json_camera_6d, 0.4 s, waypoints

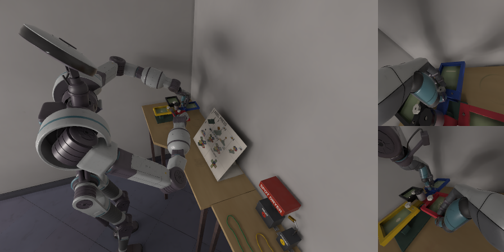R -95 -55 1555, -50 16 85, 76 -38 52, 1, tips 24 42 153, 27 70 155, 9 56 78. L -40 -190 1697, -4 78 63, -54 51 -67, 14, tips 22 -40 153, 34 -74 154, 8 -74 154. Base. Camera 1019, 3 -78 -62
{"right": {"position": [-0.095, -0.055, 1.555], "rotation": [-0.410, -0.909, -0.072, 0.760, -0.384, 0.524], "gripper": 0.001, "thumb": [0.024, 0.042, 0.153], "index": [0.027, 0.070, 0.155], "middle": [0.009, 0.056, 0.078]}, "left": {"position": [-0.040, -0.190, 1.697], "rotation": [0.842, 0.364, -0.398, -0.538, 0.513, -0.669], "gripper": 0.014, "thumb": [0.022, -0.040, 0.153], "index": [0.034, -0.074, 0.154], "middle": [0.008, -0.074, 0.154]}, "base": [0.000, 0.000, 0.000]}

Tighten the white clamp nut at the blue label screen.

{"right": {"position": [-0.096, -0.055, 1.556], "rotation": [-0.414, -0.907, -0.075, 0.754, -0.388, 0.529], "gripper": 0.000, "thumb": [0.024, 0.071, 0.141], "index": [0.029, 0.043, 0.142], "middle": [0.009, 0.055, 0.079]}, "left": {"position": [-0.041, -0.190, 1.697], "rotation": [0.487, 0.560, -0.670, -0.873, 0.282, -0.399], "gripper": 0.000, "thumb": [0.025, -0.069, 0.142], "index": [0.031, -0.061, 0.150], "middle": [0.008, -0.063, 0.149]}, "base": [0.000, 0.000, 0.000]}
